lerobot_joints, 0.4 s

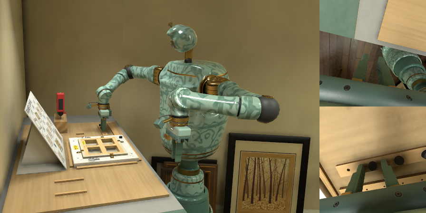R joints 96 84 -115 119 -126 81 25, 344 -409 916, 0 0 -100, -17 -98 0, 35. L joints 81 84 -73 123 -127 114 -8, 358 391 1045, 0 0 -100, -16 -99 0, 21. Torso joints 367. Base. Camera 925 1208 1450, -50 -84 -22, -86 50 5
{"right_j1.pos": 96.3, "right_j2.pos": 83.6, "right_j3.pos": -115.3, "right_j4.pos": 119.1, "right_j5.pos": -125.9, "right_j6.pos": 81.4, "right_j7.pos": 24.7, "right_grip.pos": 32, "left_j1.pos": 80.9, "left_j2.pos": 83.9, "left_j3.pos": -73.1, "left_j4.pos": 123.0, "left_j5.pos": -127.3, "left_j6.pos": 113.6, "left_j7.pos": -7.6, "left_grip.pos": 19, "t1.pos": 367.1, "forward.pos": 0.0, "left.pos": 0.0, "turn_left.pos": 0.0}

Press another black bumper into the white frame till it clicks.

{"right_j1.pos": 96.3, "right_j2.pos": 83.6, "right_j3.pos": -115.3, "right_j4.pos": 119.1, "right_j5.pos": -125.8, "right_j6.pos": 81.5, "right_j7.pos": 25.1, "right_grip.pos": 0, "left_j1.pos": 80.9, "left_j2.pos": 83.9, "left_j3.pos": -73.1, "left_j4.pos": 123.0, "left_j5.pos": -127.3, "left_j6.pos": 113.6, "left_j7.pos": -7.6, "left_grip.pos": 19, "t1.pos": 367.2, "forward.pos": 0.0, "left.pos": -0.1, "turn_left.pos": 0.0}
